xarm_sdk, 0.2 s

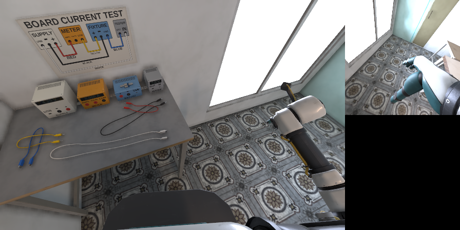R 442 -521 146, 29 11 -95, 29 -96 -2, 96, tips 15 -12 123, 21 106 124, 4 106 125, -13 107 122, -28 104 102. Base. Head -3 52. Camera 67 -10 681, 62 -3 -78, -6 -100 0
arm.set_servo_cartesian([442.3, -520.9, 145.8, -179.0, -18.2, 16.7])
arm.set_gripper_position(850)
arm.move_thumb(15.0, -12.0, 123.1)
arm.move_index(21.1, 105.7, 124.2)
arm.move_middle(4.0, 106.3, 125.3)
arm.move_ring(-12.5, 106.7, 121.6)
arm.move_little(-28.1, 104.4, 102.2)
base.move(0.0, 0.0, 0.0)
head.move(-3.3, 51.5)

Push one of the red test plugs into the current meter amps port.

arm.set_servo_cartesian([430.3, -517.0, 122.1, -179.6, -18.4, 11.7])
arm.move_ring(-12.6, 106.7, 121.6)
